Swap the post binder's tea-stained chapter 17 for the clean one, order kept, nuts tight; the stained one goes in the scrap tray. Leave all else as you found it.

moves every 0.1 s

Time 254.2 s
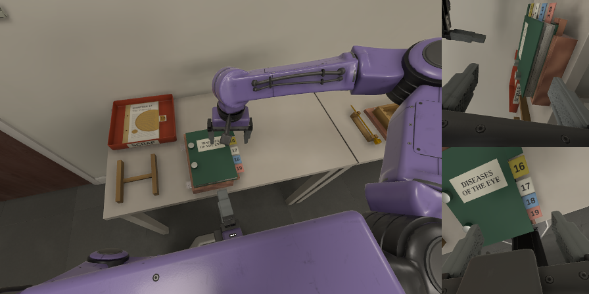C560 R506630330500600500600500504094e587555317 L501646290476506597501600494094e430640242 E488560

hold
hold
hold
hold
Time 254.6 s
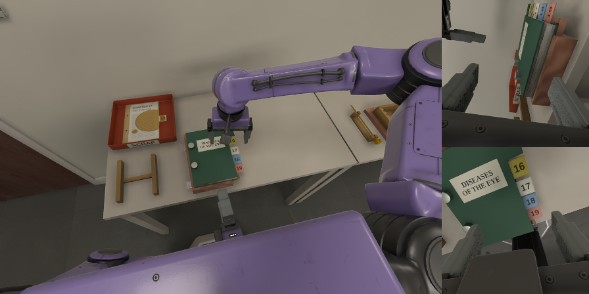C560 R506630330500600500600500504094e587555317 L501646290476506597501600494094e430640242 E488560

done
